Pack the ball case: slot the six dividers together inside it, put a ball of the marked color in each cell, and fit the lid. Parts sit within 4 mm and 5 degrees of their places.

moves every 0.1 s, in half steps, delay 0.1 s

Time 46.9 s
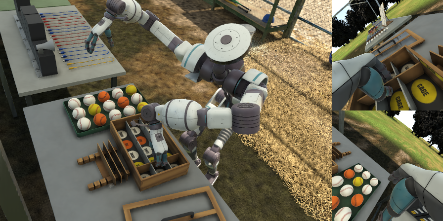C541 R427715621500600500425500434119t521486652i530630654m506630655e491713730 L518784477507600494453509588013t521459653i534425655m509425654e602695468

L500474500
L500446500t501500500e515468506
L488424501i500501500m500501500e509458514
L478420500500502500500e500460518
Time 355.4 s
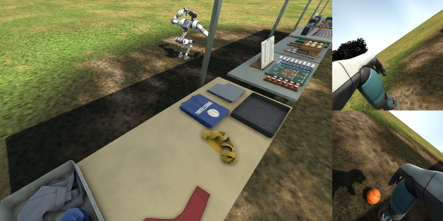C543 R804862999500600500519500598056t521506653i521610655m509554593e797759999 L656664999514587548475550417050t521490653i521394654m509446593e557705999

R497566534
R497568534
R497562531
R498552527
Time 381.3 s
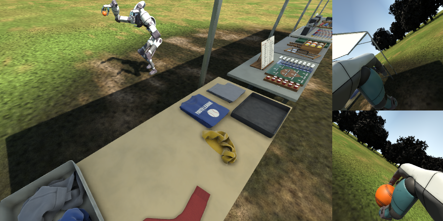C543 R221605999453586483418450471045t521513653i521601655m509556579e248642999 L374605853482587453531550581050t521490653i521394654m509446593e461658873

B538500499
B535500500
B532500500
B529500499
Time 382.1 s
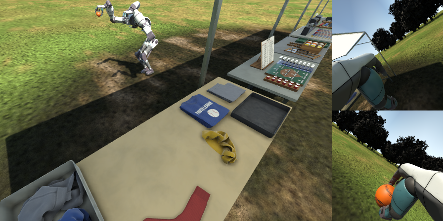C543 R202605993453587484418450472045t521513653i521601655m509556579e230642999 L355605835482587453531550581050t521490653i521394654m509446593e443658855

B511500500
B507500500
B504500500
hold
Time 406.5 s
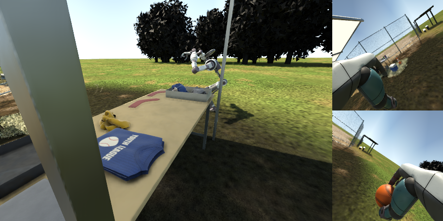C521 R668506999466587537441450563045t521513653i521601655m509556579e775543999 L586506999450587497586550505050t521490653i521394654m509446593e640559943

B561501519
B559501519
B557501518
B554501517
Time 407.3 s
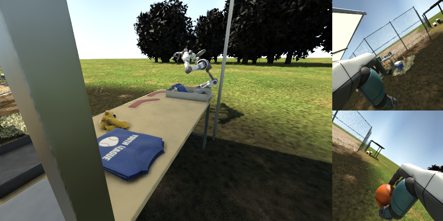C521 R606506999462587533434450556045t521513653i521601655m509556579e712543999 L546506999451587492586550514050t521490653i521394654m509446593e608559945

B539501512
B536500511
B532500511
B528500509
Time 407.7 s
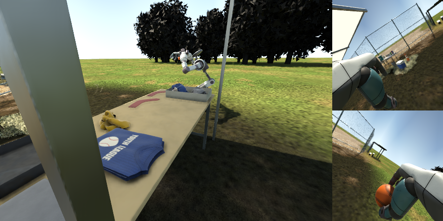C521 R586506999461587531432450554045t521513653i521601655m509556579e690543999 L533506999451587490585550517050t521490653i521394654m509446593e597559945

B525500508
B522500507
B518500506
B514500505
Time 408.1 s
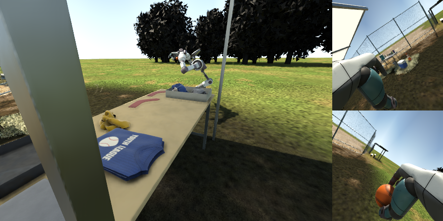C521 R573506999460587531431450553045t521513653i521601655m509556579e677543999 L525506999451587489585550518050t521490653i521394654m509446593e591559945

B511500503
B507500502
hold
hold
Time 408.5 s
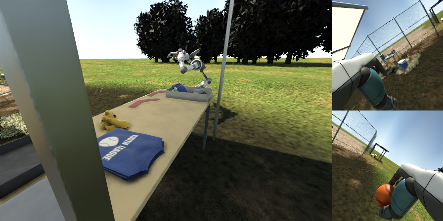C521 R569506999460587530431450552045t521513653i521601655m509556579e672543999 L523506999451587489585550519050t521490653i521394654m509446593e588559944

hold
B501500500
B503500501
Rt502516499 B506499502
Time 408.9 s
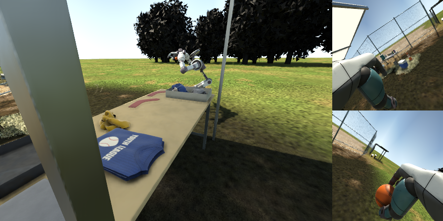C521 R569505999460586530431450552045t521513653i521601655m509556579e672543999 L523506999451587489584550519050t521490653i521394654m509446593e588559944

B510498503
B513498505
B517498506
B520497507
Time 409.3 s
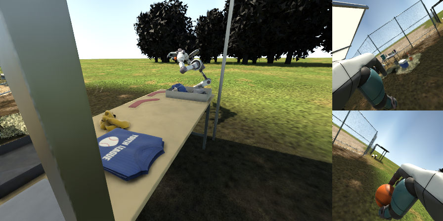C521 R562506999459586530430450551045t521513653i521601655m509556579e665543999 L519506999451587488584550520050t521490653i521394654m509446593e585559945

B524497508
B527496509
B530496510
B533495511
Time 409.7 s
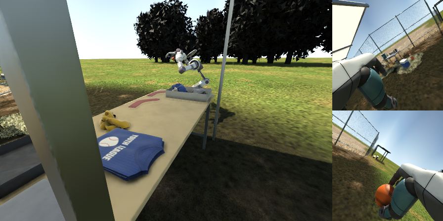C521 R548506999459586529429450549045t521513653i521601655m509556579e649543999 L510506999452587487584550523050t521490653i521394654m509446593e578559946

B537495512
B540495513
B542494514
B545494516
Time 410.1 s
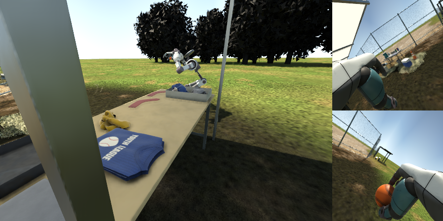C521 R526506999458586527427450546045t521513653i521601655m509556579e626543999 L497506999452587485583550526050t521490653i521394654m509446593e567559947

B548494517
B551493517
B554493518
B556493519
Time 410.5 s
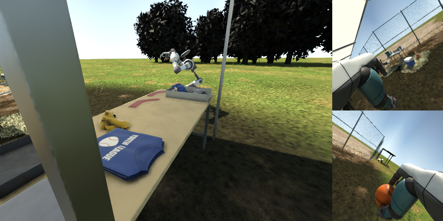C521 R498505999456586525425450542045t521513653i521601655m509556579e595543999 L480506999453587483581550530050t521490653i521394654m509446593e553559947

B558492520
B560492520
B563492521
B565492522
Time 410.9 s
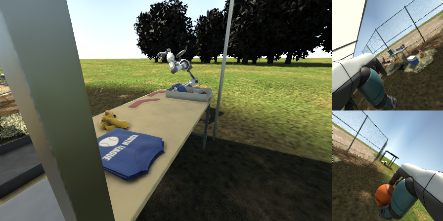C521 R465505999455586522422450538045t521513653i521601655m509556579e559543999 L461505995454587480579550535050t521490653i521394654m509446593e537559946

Rt500516499 B566491523
B568491523
B570491523
B571491523
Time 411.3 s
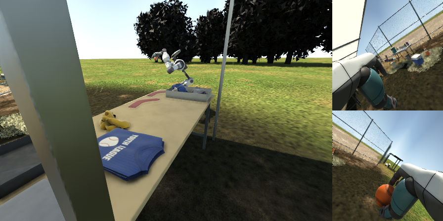C521 R428505999453586519420450532045t521513653i521601655m509556579e517543999 L439505988456587477576550540050t521490653i521394654m509446593e518559945

B572491524
B573491525
B574491525
B574491525
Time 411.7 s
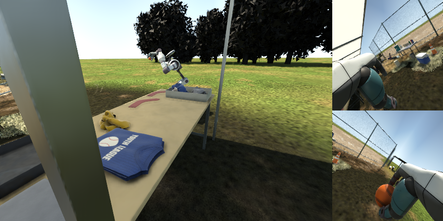C521 R389506999452586515418450526045t521513653i521601655m509556579e473543999 L416506978458587473573550546050t521490653i521394654m509446593e498559942

B575491526
B576490526
B576490526
B576490525
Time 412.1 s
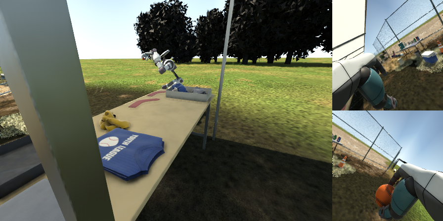C521 R349506999451586511416450520045t521513653i521601655m509556579e428543999 L393506967460587470569550552050t521490653i521394654m509446593e478559937

B576491525
B575491525
B575491526
B574491525
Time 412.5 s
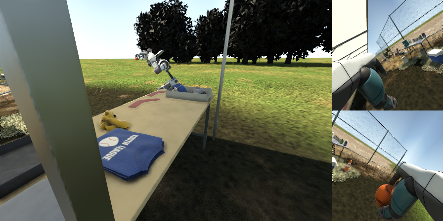C521 R311506999450586508415450513045t521513653i521601655m509556579e384543999 L371506953462587467565550557050t521490653i521394654m509446593e458559930

B574491525
B573490525
B571490524
B570491523
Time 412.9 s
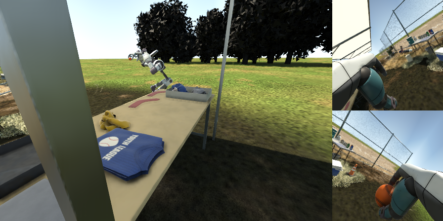C521 R275506999450587504414450506045t521513653i521601655m509556579e342543999 L351506939465587464561550562050t521490653i521394654m509446593e440559923

B569492523
B567492523
B566492523
B564492522
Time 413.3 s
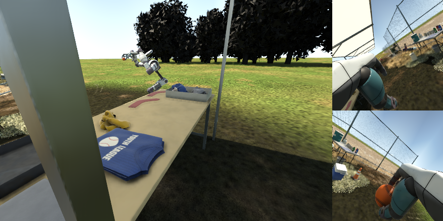C521 R243506999450586500414450500045t521513653i521601655m509556579e304543999 L334506924467587462556550566050t521490653i521394654m509446593e423559914

B562492521
B559492520
B557492519
B555492518
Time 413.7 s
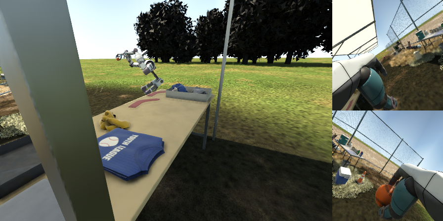C521 R216506999450587497414450495045t521513653i521601655m509556579e272543999 L319506911470587460552550569050t521490653i521394654m509446593e409559906

B553493518
B550494517
B547494516
B544494515
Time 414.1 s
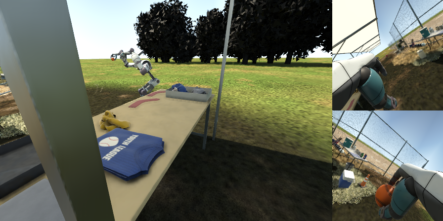C521 R195506999450587495414450491045t521513653i521601655m509556579e245543999 L307506898472587459549550572050t521490653i521394654m509446593e398559898

B541494514
B538494513
B535495512
B532496511
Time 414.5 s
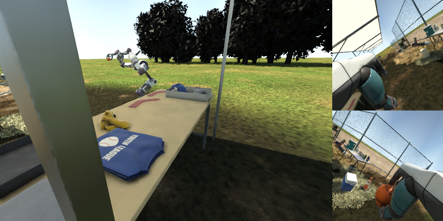C521 R179506999450587493414450487045t521513653i521601655m509556579e225543999 L299506888474587458546550574050t521490653i521394654m509446593e389559892

B529496509
B525496508
B522497507
B519498507
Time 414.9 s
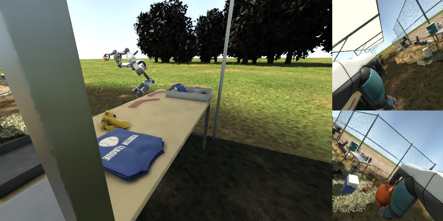C521 R168506999451587491415450485045t521513653i521601655m509556579e212543999 L293506882475587457544550575050t521490653i521394654m509446593e383559887

B515498505
B511498504
B508499503
B505499502
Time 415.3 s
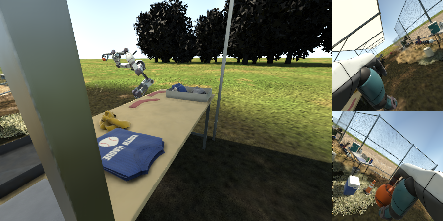C521 R164506999451586491415450484045t521513653i521601655m509556579e206543999 L291506878475587457543550575050t521490653i521394654m509446593e381559885

hold
B503500500
B506501501
B510502502
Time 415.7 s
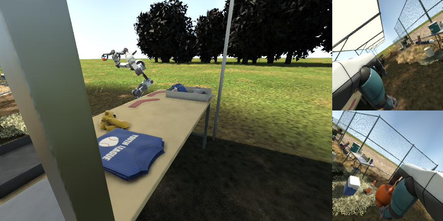C521 R163505999450586490415450484045t521513653i521601655m509556579e205543999 L291505878475586456542550575050t521490653i521394654m509446593e380559884

B513502503
B517502503
B521503504
B524504505
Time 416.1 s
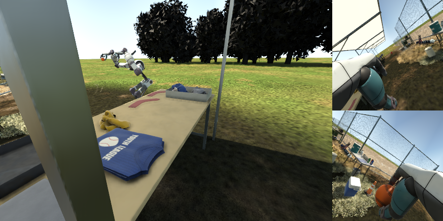C521 R158505999451586490415450483045t521513653i521601655m509556579e199543999 L287505872476587456542550576050t521490653i521394654m509446593e377559880

B527504505
B530505506
B534505507
B537505507
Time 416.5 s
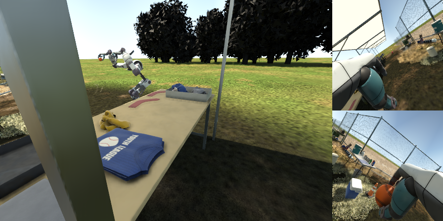C521 R149505999451586489416450481045t521513653i521601655m509556579e188543999 L281506861477587456540550577050t521490653i521394654m509446593e371559871

B540506507
B543507508
B546507509
B548507510
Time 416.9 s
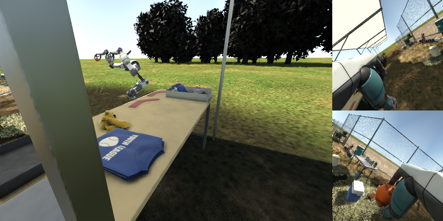C521 R136505999451586488416450479045t521513653i521601655m509556579e173543999 L273506846478587455538550578050t521490653i521394654m509446593e362559858

B551508510
B554508510
B556509511
B558509512
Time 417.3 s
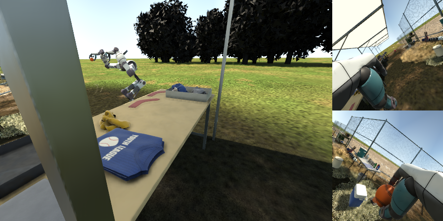C521 R120506994452586486417450477045t521513653i521601655m509556579e154543999 L263506827479587454536550579050t521490653i521394654m509446593e352559842

B561510512
B563510512
B565510512
B567510513
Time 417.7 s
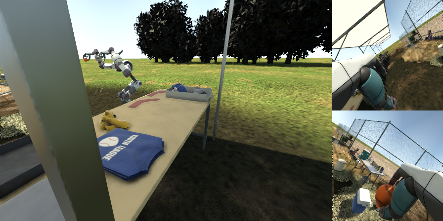C521 R104506966452586485418450474045t521513653i521601655m509556579e133543999 L252506804481587454533550580050t521490653i521394654m509446593e340559822

B568511514
B569511514
B571511514
B572511514
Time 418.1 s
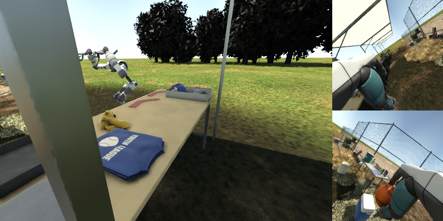C521 R086505934453586483419450470045t521513653i521601655m509556579e111543999 L241506779483587453530550581050t521490653i521394654m509446593e328559800

B573512514
B574512514
B574512514
B575512515
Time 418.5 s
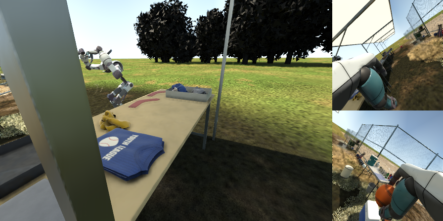C521 R069506899454586481420450467045t521513653i521601655m509556579e090543999 L230506750485587452526550583050t521490653i521394654m509446593e317559776

B575512515
B575511515
B575511514
B576512514
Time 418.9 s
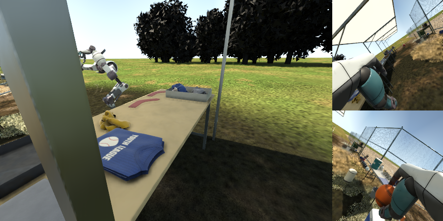C521 R053506863455586479422450463045t521513653i521601655m509556579e069543971 L221506722487587452522550584050t521490653i521394654m509446593e306559751

B575512515
B574512515
B573512514
B573512514
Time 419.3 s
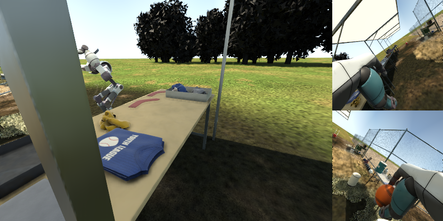C521 R039506826456586477424450460045t521513653i521601655m509556579e050543935 L213506693489587451519550585050t521490653i521394654m509446593e297559726

B572511514
B571511514
B569511513
B567511513
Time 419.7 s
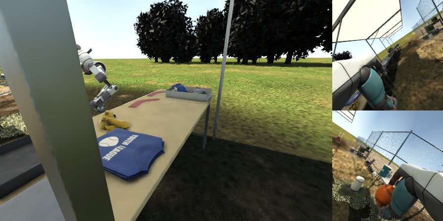C521 R027506790457587475425450456045t521513653i521601655m509556579e033543899 L206506664491587451515550585050t521490653i521394654m509446593e289559701

B566510513
B564510513
B562510512
B560509512
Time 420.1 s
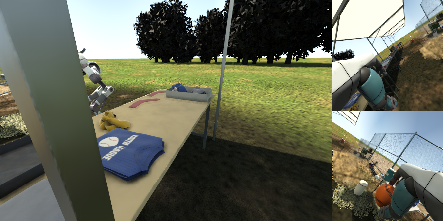C521 R017506758458587473427450454045t521513653i521601655m509556579e020543867 L201506639493587451512550586050t521490653i521394654m509446593e283559679

B558509511
B556508511
B553508510
B550508510
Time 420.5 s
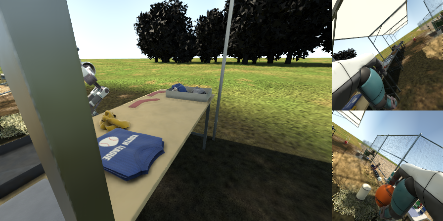C521 R010506729458586472429450451045t521513653i521601655m509556579e009543839 L198506617495587450509550586050t521490653i521394654m509446593e278559659

B547508509
B545507509
B542506508
B539506508
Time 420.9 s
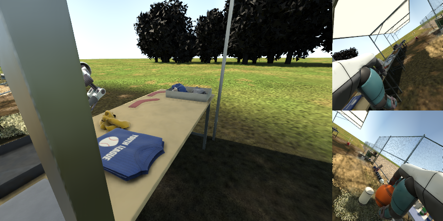C521 R005506706459586471430450449045t521513653i521601655m509556579e001543815 L196506598496587450507550586050t521490653i521394654m509446593e274559643

B536505507
B533505506
B529504505
B526504505
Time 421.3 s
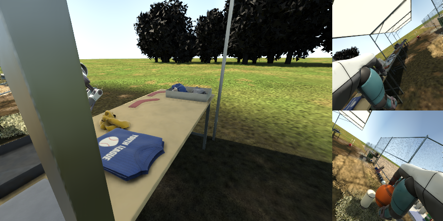C521 R001506689460587470431450448045t521513653i521601655m509556579e000543798 L194506585497587450505550587050t521490653i521394654m509446593e272559631

B523503505
B519503504
B515502503
B512502502
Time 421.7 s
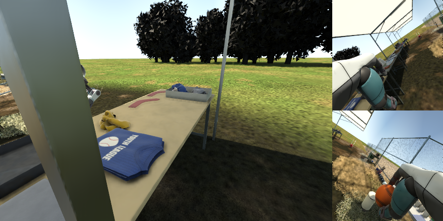C521 R000506678460587470432450447045t521513653i521601655m509556579e000543788 L194506577498587450504550587050t521490653i521394654m509446593e271559624

B509501502
B505501501
hold
B502500500
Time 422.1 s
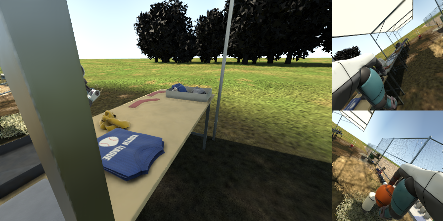C521 R000506675460587469432450447045t521513653i521601655m509556579e000543785 L194506575498587450504550587050t521490653i521394654m509446593e271559622

B506500500
B510500500
B514500500
B517500500
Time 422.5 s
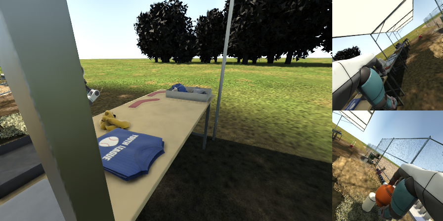C521 R000506673460586469432450447045t521513653i521601655m509556579e000543781 L192506572498587450504550586050t521490653i521394654m509446593e269559619

B521500500
B524500500
B527500500
B531500500
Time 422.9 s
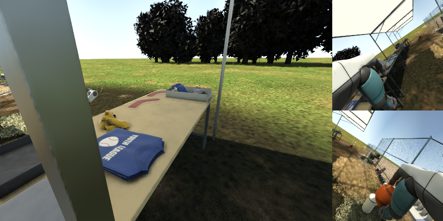C521 R000505664460586469432450447045t521513653i521601655m509556579e000543772 L187506563498587450504550586050t521490653i521394654m509446593e264559610

B534500500
B537501500
B540501500
B544500500
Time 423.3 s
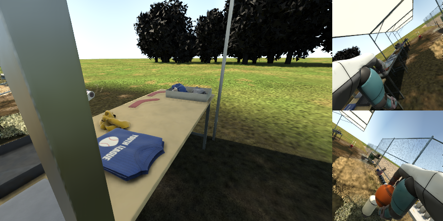C521 R000505649460586469432450447045t521513653i521601655m509556579e000543758 L180506548498587450504550586050t521490653i521394654m509446593e257559595

B547500500
B549500500
B552500500
B555500500
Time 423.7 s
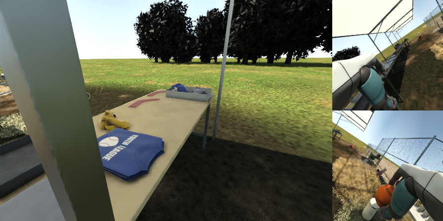C521 R000506630460586469432450447045t521513653i521601655m509556579e000543739 L170506529498587450504550586050t521490653i521394654m509446593e247559576

B557500499
B559501499
B562501500
B564500500
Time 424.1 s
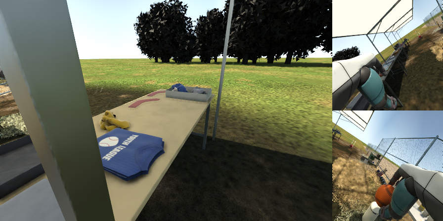C521 R000506608460586469432450447045t521513653i521601655m509556579e000543716 L159506506498587450504550586050t521490653i521394654m509446593e235559553

B566500500
B567500500
B569501500
B571501500
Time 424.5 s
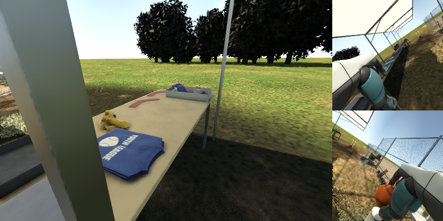C521 R000506581460586469432450447045t521513653i521601655m509556579e000543690 L145506480498587450504550586050t521490653i521394654m509446593e222559527

B572500500
B573500500
B574500500
B575500500
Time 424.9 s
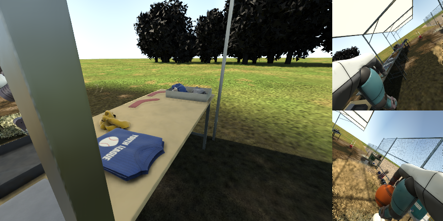C521 R000506553460586469432450447045t521513653i521601655m509556579e000543662 L130506452498587450504550586050t521490653i521394654m509446593e207559499

B576501500
B576501500
B576500499
B576500499
